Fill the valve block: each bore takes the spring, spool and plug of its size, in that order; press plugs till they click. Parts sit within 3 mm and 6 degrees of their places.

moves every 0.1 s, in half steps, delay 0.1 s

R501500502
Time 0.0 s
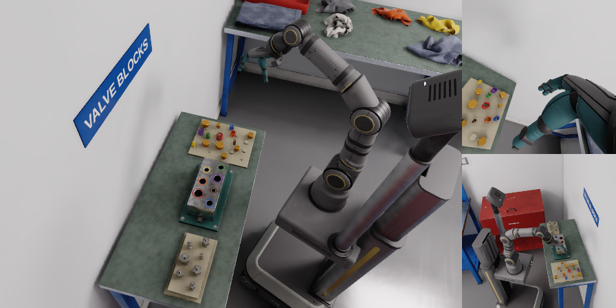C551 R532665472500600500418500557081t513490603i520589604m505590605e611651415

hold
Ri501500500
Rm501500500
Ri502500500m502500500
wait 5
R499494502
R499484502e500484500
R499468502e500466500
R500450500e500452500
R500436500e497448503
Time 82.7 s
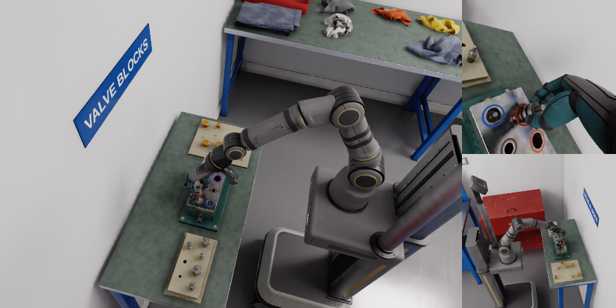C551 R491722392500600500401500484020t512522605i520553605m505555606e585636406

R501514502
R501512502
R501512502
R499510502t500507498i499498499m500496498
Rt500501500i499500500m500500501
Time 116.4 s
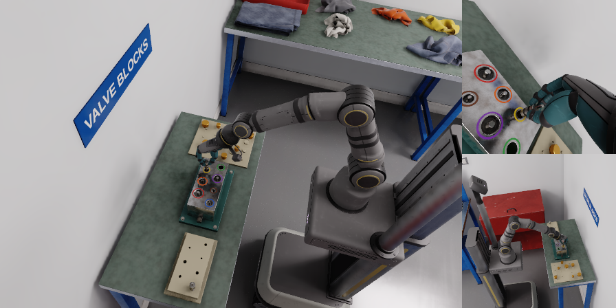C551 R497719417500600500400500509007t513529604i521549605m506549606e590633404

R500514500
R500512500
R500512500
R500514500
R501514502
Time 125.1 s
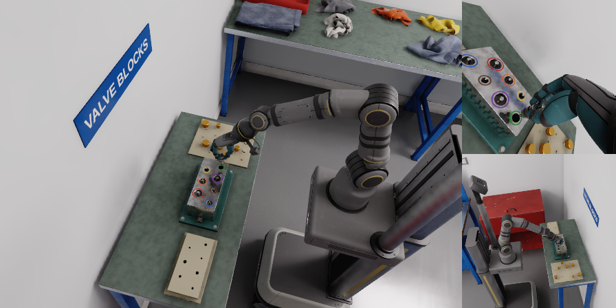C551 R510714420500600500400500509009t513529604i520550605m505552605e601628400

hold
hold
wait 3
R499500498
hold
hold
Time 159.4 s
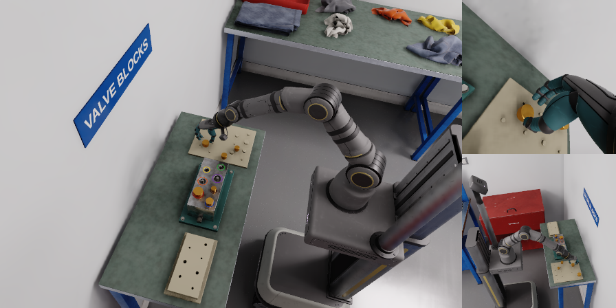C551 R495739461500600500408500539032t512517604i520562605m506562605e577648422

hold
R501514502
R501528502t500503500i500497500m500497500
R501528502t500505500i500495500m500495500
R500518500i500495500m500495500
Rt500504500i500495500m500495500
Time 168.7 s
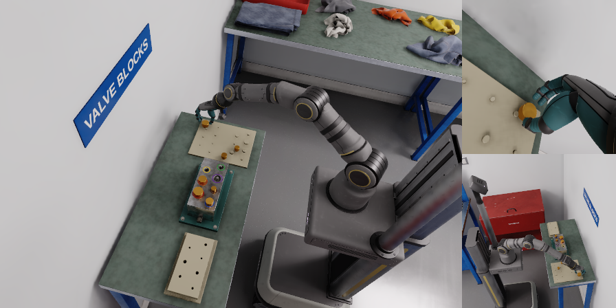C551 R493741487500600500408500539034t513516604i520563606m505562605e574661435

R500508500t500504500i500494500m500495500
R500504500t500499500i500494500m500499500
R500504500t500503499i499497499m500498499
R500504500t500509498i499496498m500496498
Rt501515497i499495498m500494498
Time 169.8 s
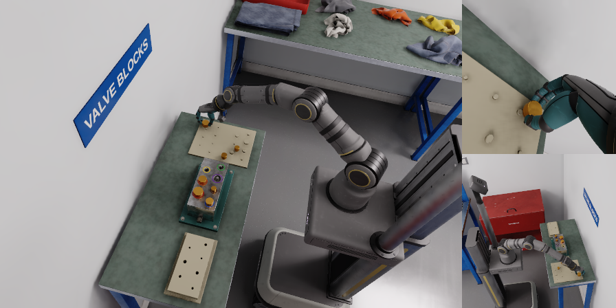C551 R493743487500600500408500539024t513521604i520556606m505557605e574662435

R512432432
R517438404
R519446389500498500500
R521452382
R522456378
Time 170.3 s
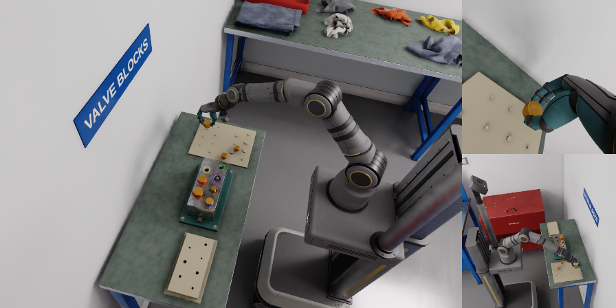C551 R496729472500600501408499539024t513520604i520556606m505557605e579647425

R522456378
R522456378
R522456378
R520456378498498499500
R520456378
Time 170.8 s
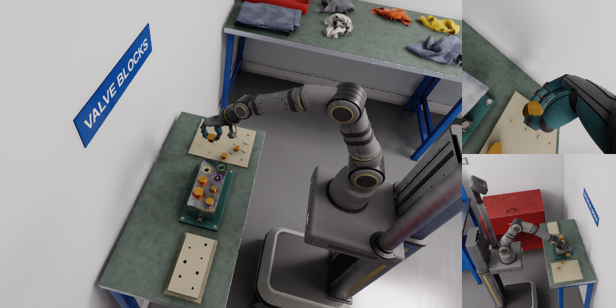C551 R501720445499600501408499539024t513521604i520556606m505557605e587635408

R521458380
R522466378
R522478378
R519506395
R515536419
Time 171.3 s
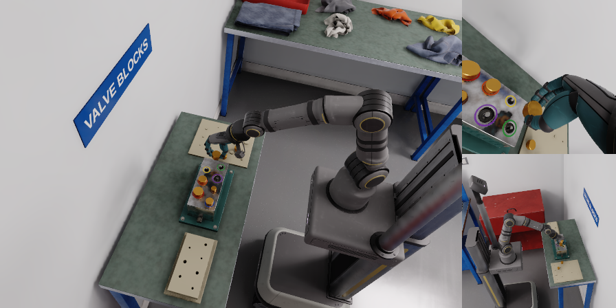C551 R505712419500600500407500538024t513521604i520556606m505557605e599629396

R508552452
R502554477
R500536494
R500518500
hold
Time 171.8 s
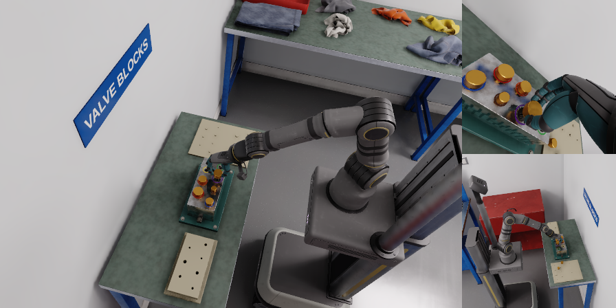C551 R507721408500600500407500538024t513521604i520556606m505557605e597630390

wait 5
R499500502
hold
hold
hold
R501500502
R501502502
R499506502
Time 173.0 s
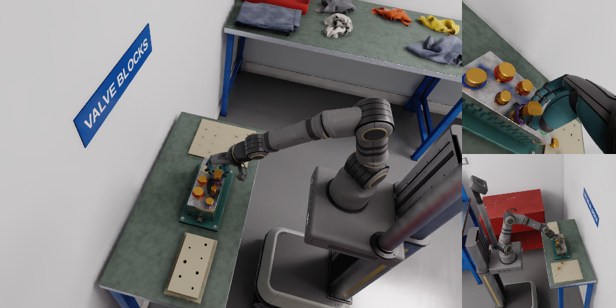C551 R507721408500600500407500538024t513521604i520556606m505557605e596630390

R499510502
R499512502
R501514502
R500512500
R500510500
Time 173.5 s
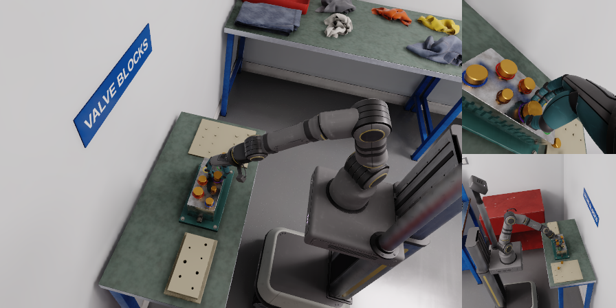C551 R507724408500600500407500538024t513521604i520556606m505557605e595631390

hold
R501504502
hold
hold
Rt501510498i499495499m500496499
Rt500503500i500498500m500499500
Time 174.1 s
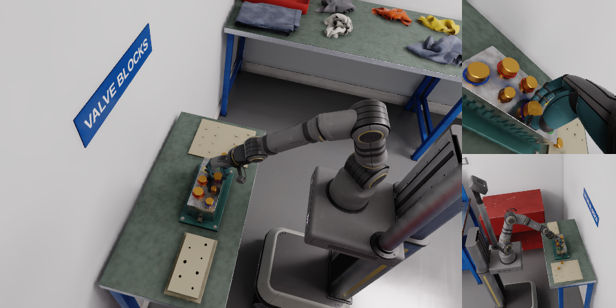C551 R507725408500600500407500538024t513521604i520556606m505557605e594631389

Rt500499500i500501500m500501500
R498500501t500499500i500501500m500501500
Rt500498500i500502500m500502500
Rt500498500i500503500m500502500
R501500502t500496500i500504500m500504500
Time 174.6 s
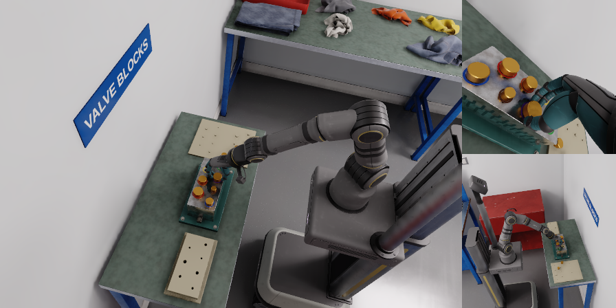C551 R507725408500600500407500538028t513518605i521558606m505559605e594631389

Rt500497500i500504500
Rt500499500i500503500
hold
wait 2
R501480502
R502462506t500504500i499495500m500497500
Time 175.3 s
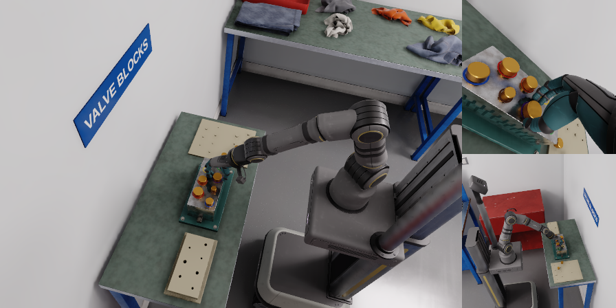C551 R507725408500600500407500538035t513516605i521563606m505563605e594631389

R509450525i499497499m500498499
R518452551t501508499i499495499m500496499
R530474579t500501500i500498500m500499500
R539498597t500504499i500497500m500498500
R542518607t500499500i501500500
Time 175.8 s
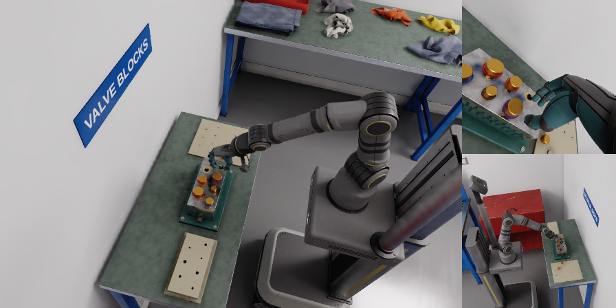C551 R510717415500600500407500538025t513522604i520558605m505560605e600628395

R543528611t500503500i500499500
R543530613t500498500i500501500
R543532613
R545534612t500498500
R544540608
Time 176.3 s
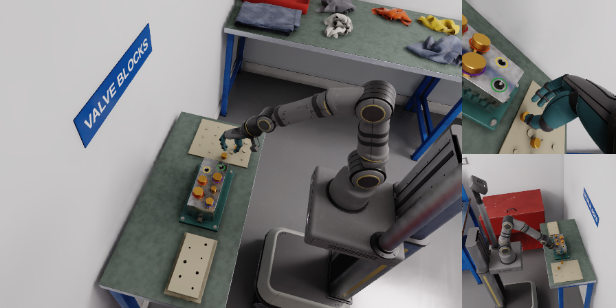C551 R519722438500600499407500538025t513521604i520558605m505559605e601628405

R536554592
R527566567
R515566539
R507556519
R502534506
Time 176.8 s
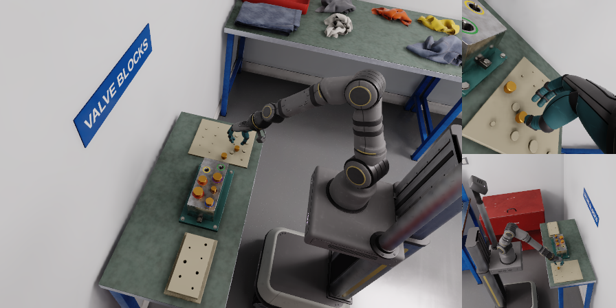C551 R526735455500600499407500538026t513521604i520558605m505559605e600633422

hold
hold
hold
hold
R501518502
R501532502t500502500i500497500m500498500
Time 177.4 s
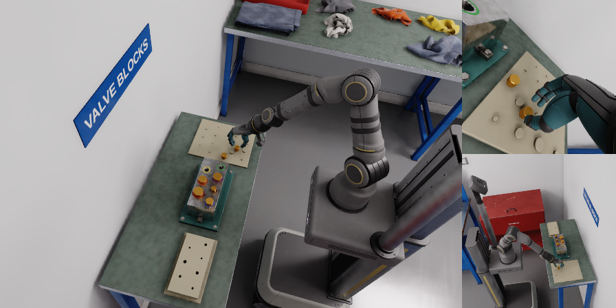C551 R526739456500600500407500538026t513521604i520558605m505559605e600635427

R501530502t500504500i500495500m500496500
R499518502
Rt500503500i500495500m500496500
R500504500t500503500i500495500m500496500
Rt500498500i500499500m500496500
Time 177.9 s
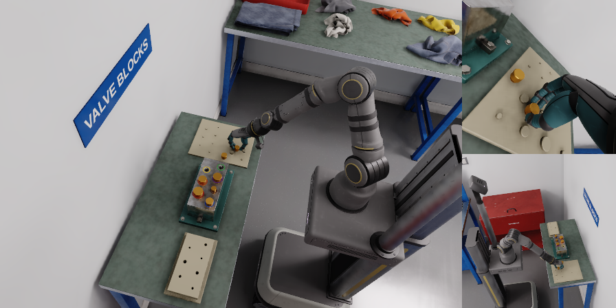C551 R526744456500600500407500538018t513524604i520553605m505555605e600638431

Rm500496500
R500502500t500503499i500497499m500500499
Rt501510498i499495499m500499499
R500498500t500509499m500499499
R500492500t501508499i499495499m500497499
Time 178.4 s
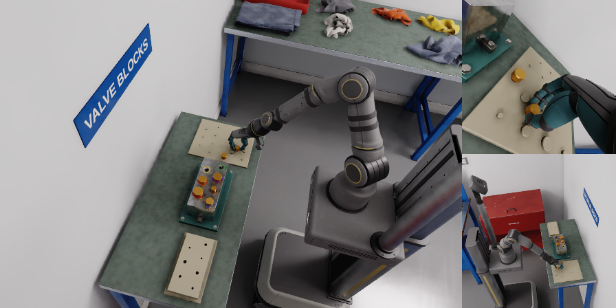C551 R526744456500600500407500538016t513524604i520551605m505552605e600638432

R498472499t501507498i499494498m500496498
R494450493t501509498i499493498m500494499
R478428473502498499500
R461416450t501510497
R445410428500498500500t501511497m500496498
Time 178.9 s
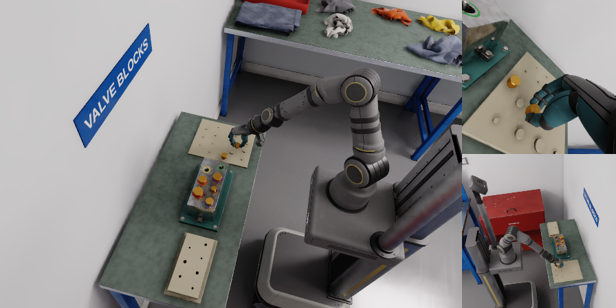C551 R526737455500600500407500538014t513524604i520550605m505551605e599634424

R437410416
R433416408498498501500m500495498
R430422405500498500500t501511497m500495498
R427438400500498500500t501512497
R424456397500498500500i499493498
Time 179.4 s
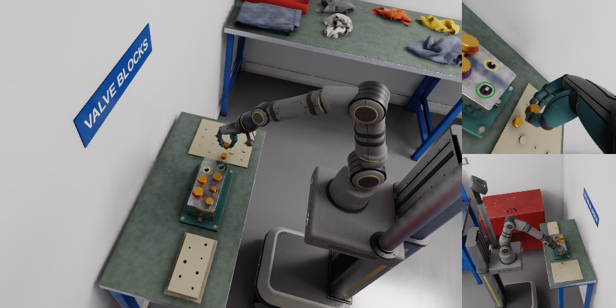C551 R512719437500600500407500536014t513525604i520550606m505551605e598629403

R427488402
R437518416501498502500
R460542445t502513496i498493497m500494497
R480550472
R494538493
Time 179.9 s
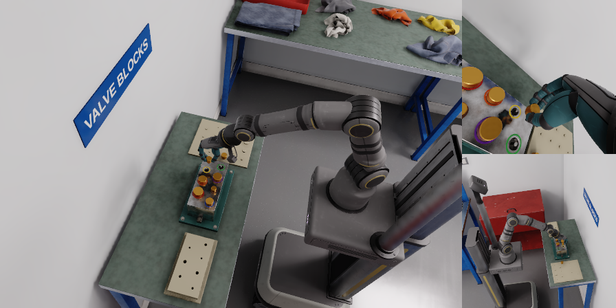C551 R498717418500600500406500535013t513525604i520550606m505551605e591633394

hold
hold
hold
hold
R501502502
R498504501
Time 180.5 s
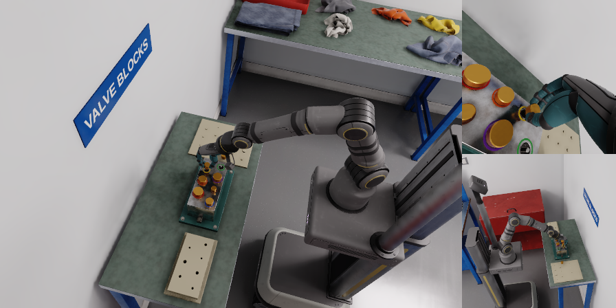C551 R497722417500600500406500535013t513525604i520550605m505551605e588634393

R498508501
R498512501
R501514502
R501514502
R501512502
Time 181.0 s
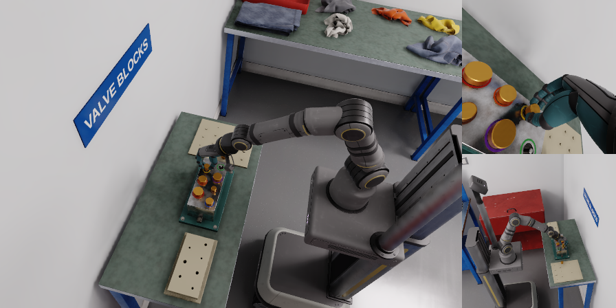C551 R497724417500600500406500535013t513525604i520550605m505551605e587635393

hold
R501504502
hold
R498502501
hold
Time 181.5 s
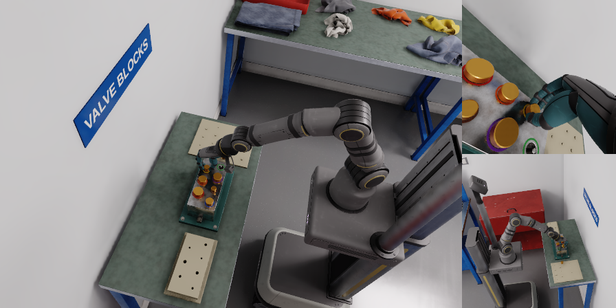C551 R497725417500600500406500534013t513525604i520550605m505551605e586635393

Rt501507498i500496499m500497499
R501500502t501500500i500501500m500499500
Rt500499500m500501500
Rt500499500i499502500m500502500
Rt500498500i500502500m500503500
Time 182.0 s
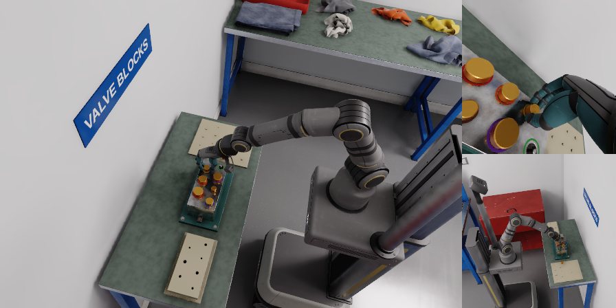C551 R497726417500600500406500534017t513523605i520551605m505552605e586635393

Rt500498500i500503500m500503500
Rt500496500i500504500m500504500
Rt500498500i500505500
Rt500499500
Rm500501500
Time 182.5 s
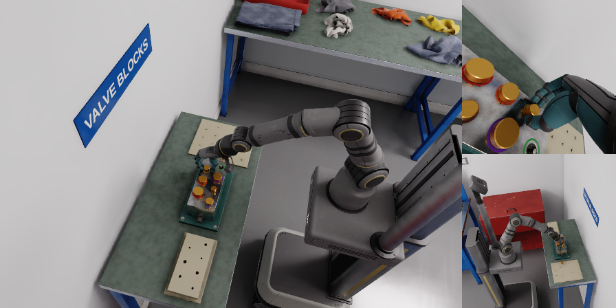C551 R497726417500600500406500534025t513520605i520557605m506557605e586635393

Rm500501500
Rt500501500
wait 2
R501480502
R502460506t500499500i500501500m500501500
R514448527
R529456552i500501500m500501500
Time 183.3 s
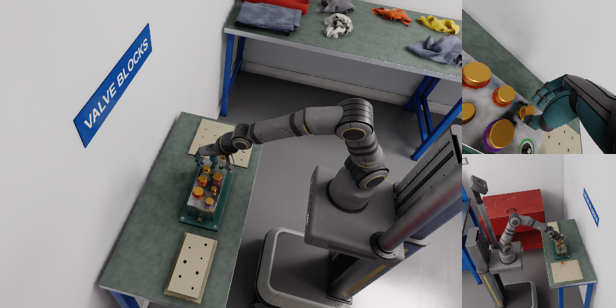C551 R497722417499600500406499535026t513520605i520558605m506558605e587634393

R545486581
R554516597499502498500
R560542606
R558556604
R549570586500502500500
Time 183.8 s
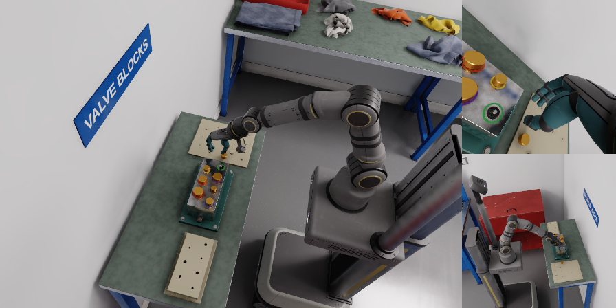C551 R508722435500600500406500535027t513520605i520559605m506559605e593631402

R536580563
R520576536
R509564518
R504540505
hold
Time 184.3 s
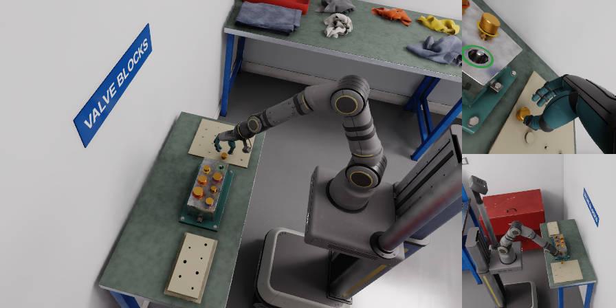C551 R514738446500600500407500536027t513520605i520559605m506559605e590635417

hold
hold
hold
R500516500
R500530500t500503500i500497500m500498500
R501530502t500506500i500495500m500495500
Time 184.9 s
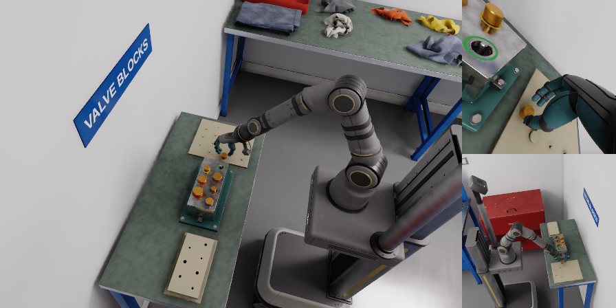C551 R514740446500600500407500536027t513520605i520559605m506559605e589636418

Ri500495500
R501506502t500505500i500494500m500495500
R500504500t500501500i500498500m499500500
Rt500506498i499497499m500498499
R500504500t501511496i499496498m500496498
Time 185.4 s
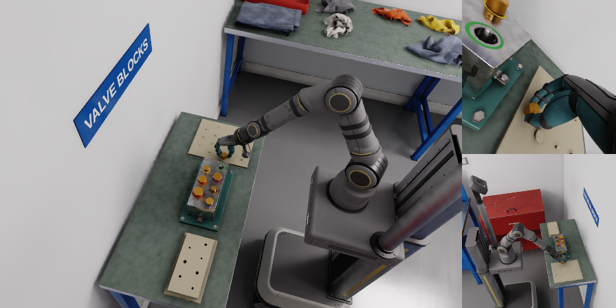C551 R514744446500600500407500536019t513523605i520554606m505555605e588638421

Rt501515496i499494498m500494498
Rt501513496
R498498501
R498494501
R499476498m500494498
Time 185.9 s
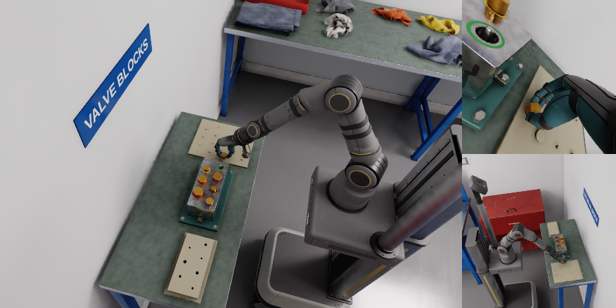C551 R514744446500600500407500536016t513526604i520554605m505555605e588638421

R500458492
R497436474
R494424456
R490416441500498500500
R489414430
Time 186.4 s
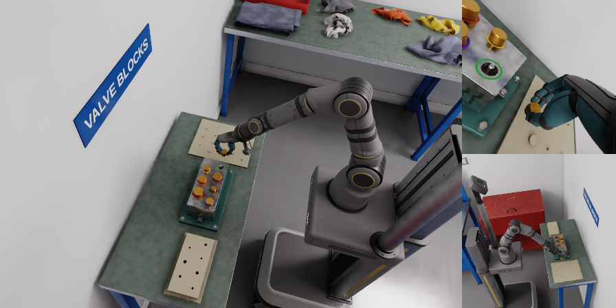C551 R513733441500600500407500536016t513526604i520554605m505555605e591634413

R489414424
R488422420
R489450424500498500500
R490482434
R492514457
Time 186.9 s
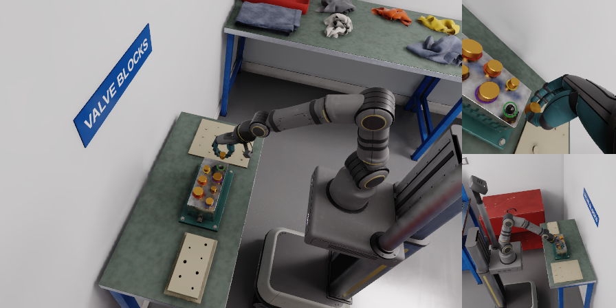C551 R511717424500600500406500535016t513526604i520554605m505555605e599629398

R496530478
R498528494
R500516500
hold
hold
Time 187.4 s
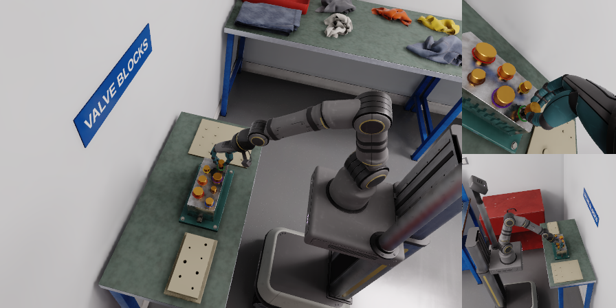C551 R510721420500600500406500534016t513526604i520554605m505555605e597629395

hold
R501502502
R501506502
R501508502
R500512500
R500512500
R501514502
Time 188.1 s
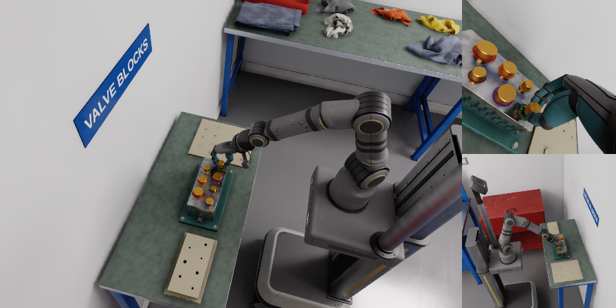C551 R510723420500600500406500534016t513526604i520554605m505555605e596630395

R499512502
hold
R500504500
hold
R501502502
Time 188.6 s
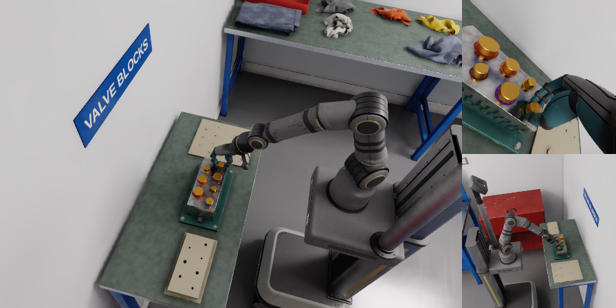C551 R510725420500600500406500534016t513526604i520554605m505555605e595630395

hold
Rt500506499i499496499m500496499
Rt500501500i500499500m500499500
Rt500499500i500501500m500501500
Rt500499500i500502500m500502500
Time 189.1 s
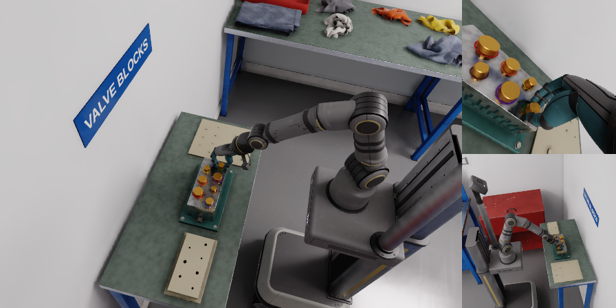C551 R510725420500600500406500534018t513525605i520554605m505555605e595630395

Rt500498500i500503500m500503500
Rt500498500i500503500m500503500
Rt500497500i500503500m500503500
Rm500501500
Rt500498500
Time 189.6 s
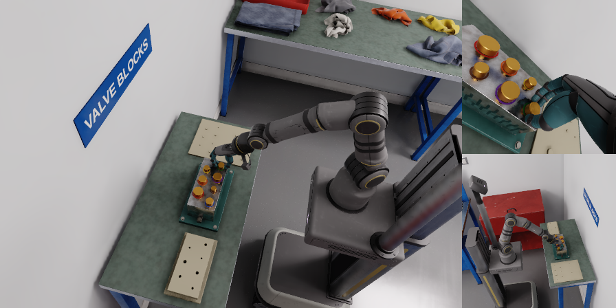C551 R510725420500600500406500534026t513521605i520559606m506559605e595630395

Rt500498500
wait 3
R501484502
R501470502t500503500i500496500m500497500
R499468502t500505500i500494500m500495500
R497478503t500505500m500495500
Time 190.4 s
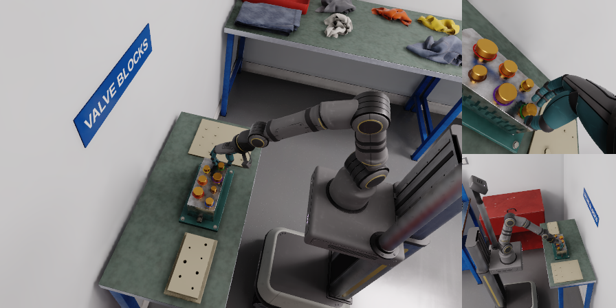C551 R510722420500600500406500534025t513521605i520557606m506558605e596630395

Rt500505500i500494500m500494500
R497498503t500504500i500494500m500494500
R499502502t500504500i500494500m500494500
R500504500t500504500i500494500m500494500
R500504500t500505500i500494500m500494500
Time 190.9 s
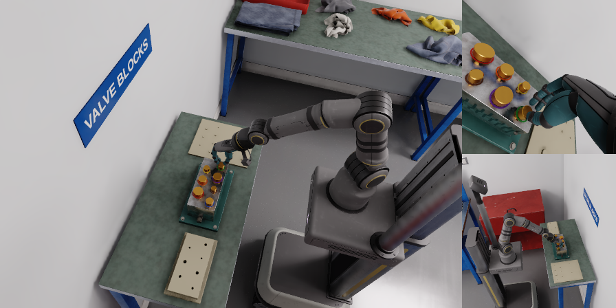C551 R510721420500600500406500534009t513527605i520548606m506549606e597629395

R500504500t500505500i499494500m500494500
Rt500505500
R501504502t500505500
R501508502t500504500m500499499
R501514502t500505498i500498499m500497498
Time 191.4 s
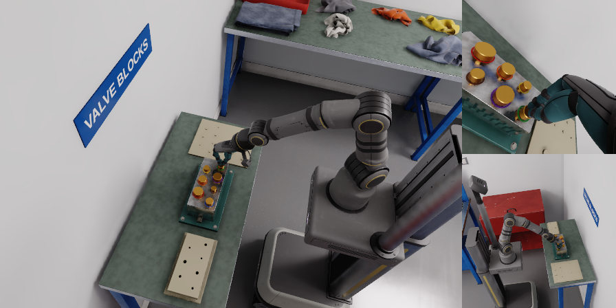C551 R510722420500600500406500534000t513533605i519542605m506543606e597630395

R499518502t500504499m500498499
R499520502
R499524502t501508497i499498499m499496498
R501528502t501510496i499498499
R501530502
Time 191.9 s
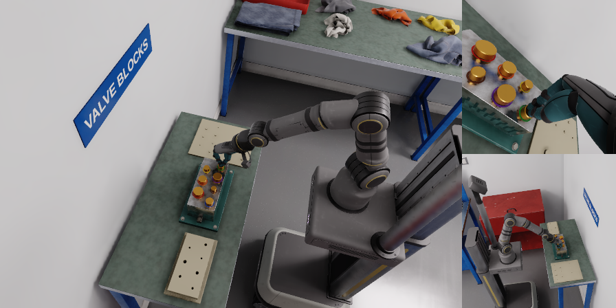C551 R510723420499600500406499534000t512534605i519539605m505541605e595630396

Rt501511496i499497499m500496498
hold
hold
R499506502
R496488501
R487482499
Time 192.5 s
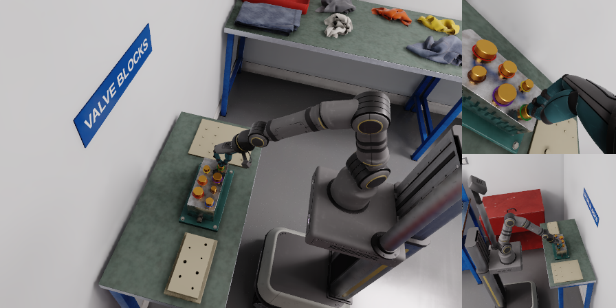C551 R510723420500600500406500534000t512535604i519540605m506540604e595630396

R476480496
R451488489m499496498
R429498482
R436506485
R458512489
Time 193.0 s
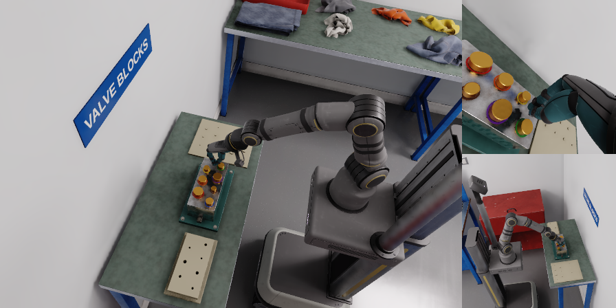C551 R503721419500600500406500534000t512535604i519540605m506540605e592632394

R480514495
R494514500t501503499i500499500m500499500
R499518502
R501520502
R501528502t501508498i499497499m499497499
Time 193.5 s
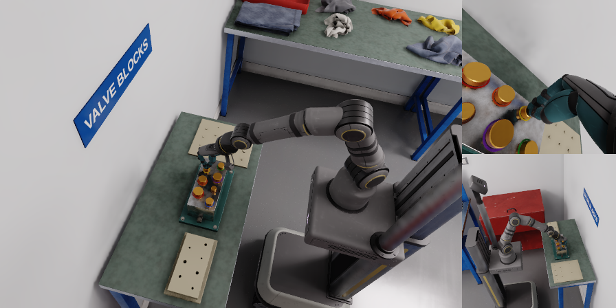C551 R497723417500600500406500534000t512534604i519540605m506541605e587635393

R501532502t501511496i499496498m499496498
R501532502
R501532502
hold
hold
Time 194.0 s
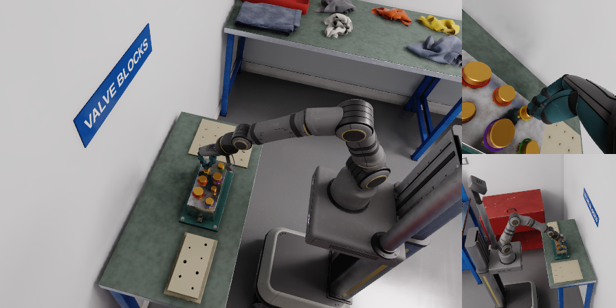C551 R497723417499600500406499534000t512535604i520540605m505540605e586635393

R501508502
R502488499
R507482494
R519480485
R541488468
R554496454
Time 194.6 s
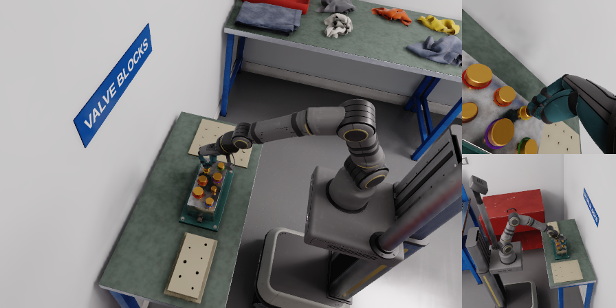C551 R498721416500600500406500534000t512536604i520540605m505540605e589634392

R548504458
R532510473
R515516488
R505516496t501506498i499497499m500498498
R502518499t501503500i500499500m500499500
